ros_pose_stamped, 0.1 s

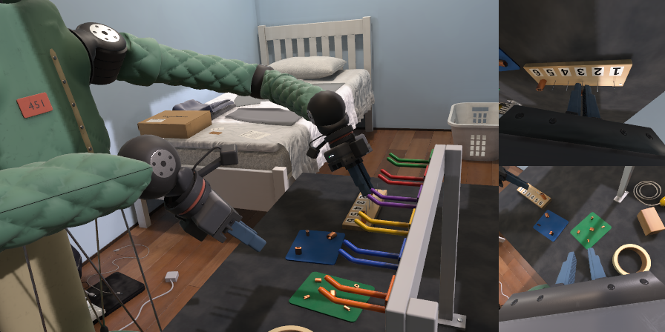R 677 -128 139, 42 50 -76, 77 -64 0, 23. L 764 284 45, 47 -17 -87, 34 94 0, 5. Camera 988 -684 504, -44 82 -36, 89 43 -11
right_pose: {position: {x: 0.6768, y: -0.1276, z: 0.1387}, orientation: {x: -0.849, y: -0.397, z: -0.317, w: 0.146}}
right_gripper: {position: 0.0232}
left_pose: {position: {x: 0.7639, y: 0.2844, z: 0.0452}, orientation: {x: 0.165, y: 0.952, z: -0.045, w: 0.255}}
left_gripper: {position: 0.0055}

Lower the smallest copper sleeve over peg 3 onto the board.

right_pose: {position: {x: 0.6770, y: -0.1277, z: 0.1386}, orientation: {x: -0.849, y: -0.397, z: -0.317, w: 0.146}}
left_pose: {position: {x: 0.7641, y: 0.2839, z: 0.0426}, orientation: {x: 0.165, y: 0.952, z: -0.045, w: 0.255}}
left_gripper: {position: 0.0061}
